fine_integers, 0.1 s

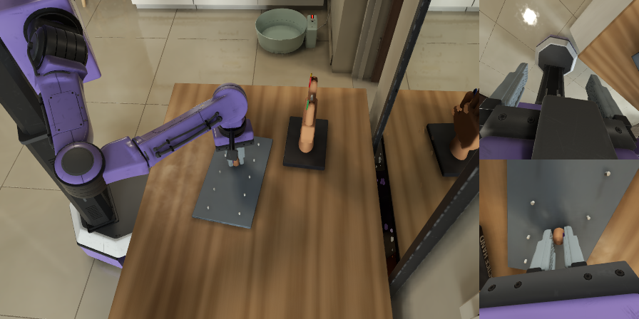R 373 -474 870, -1 0 -100, -98 21 0, 18. L 423 26 1209, 0 0 -100, 0 -100 0, 94. Base. Camera 179 -1066 1716, 19 56 -81, 91 -40 -6
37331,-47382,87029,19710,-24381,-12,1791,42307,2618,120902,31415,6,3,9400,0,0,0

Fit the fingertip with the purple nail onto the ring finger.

37448,-47411,88946,19604,-24466,-13,0,42288,2637,120917,31413,6,5,9400,-22,0,-3
